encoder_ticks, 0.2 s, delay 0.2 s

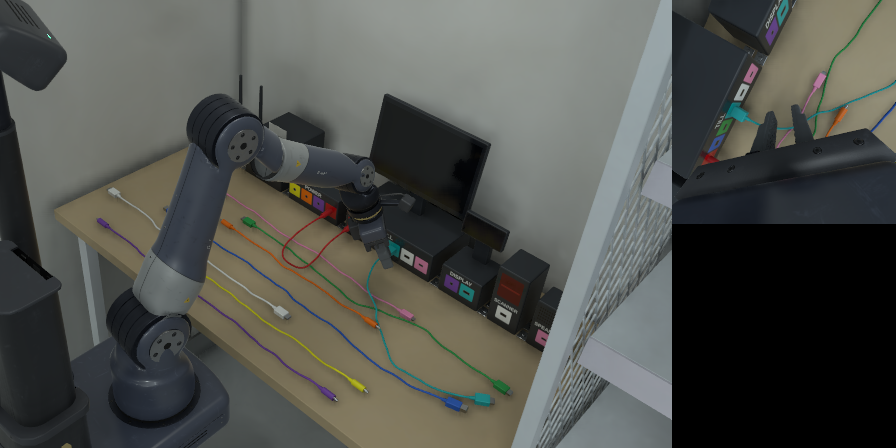R joints 9 30 88 -20 44 48, 556 -130 895, 28 -28 -92, -71 -71 0, 24. Torso joints 401. Base. Camera -528 -834 1969, 62 48 -61, 66 -75 8
2149,2391,3051,1825,2553,2597,24,401,0,0,2048

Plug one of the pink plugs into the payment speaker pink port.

2150,2438,2997,1727,2687,3003,24,401,0,0,2048
